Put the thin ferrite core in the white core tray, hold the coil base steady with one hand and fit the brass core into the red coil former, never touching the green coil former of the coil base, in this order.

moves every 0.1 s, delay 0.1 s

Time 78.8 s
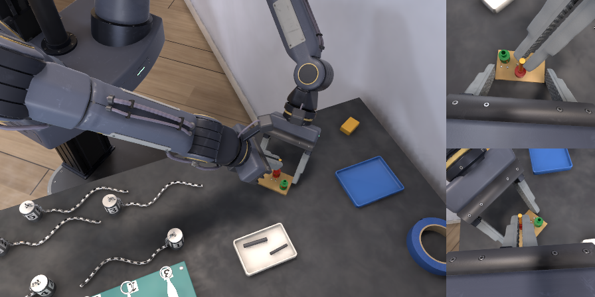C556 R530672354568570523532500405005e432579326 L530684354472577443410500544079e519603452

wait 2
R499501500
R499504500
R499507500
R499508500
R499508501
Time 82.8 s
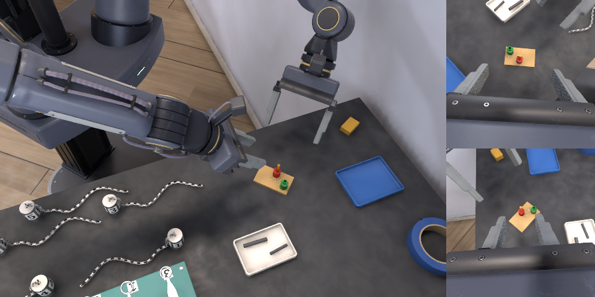C556 R517656350568570523532500405045e415568325 L536660366472577443410500544100e515588463

hold
hold
hold
hold
hold
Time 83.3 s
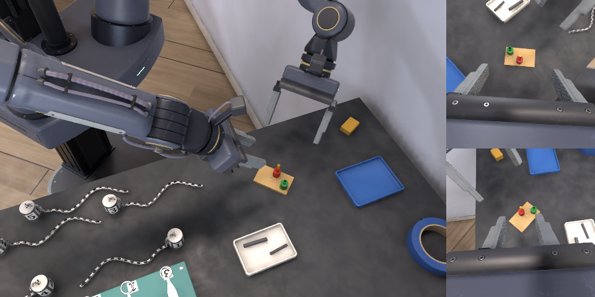C556 R517656350568570523532500405045e415568325 L536660366472577443410500544100e515588463

done
